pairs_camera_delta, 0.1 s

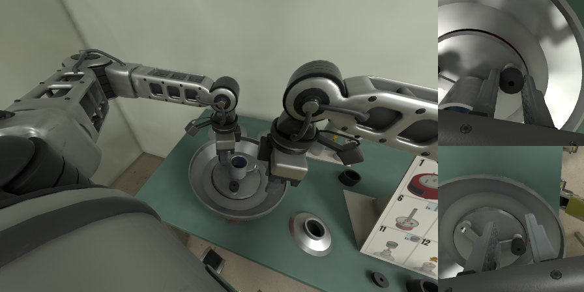R 119 78 334, 0 71 71, -23 69 -69, 34. L 13 35 467, 1 71 71, -6 -71 70, 26. Base. Head 35 45. Camera 490, 0 -71 -71

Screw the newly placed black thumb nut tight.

R: position x=+0 y=+0 z=+0 | L: position x=+0 y=+0 z=+0 rotation rx=+0.0 ry=+0.7 rz=+0.7 grip=-26 | base forward=+0 left=+0 turn_left=+0.0
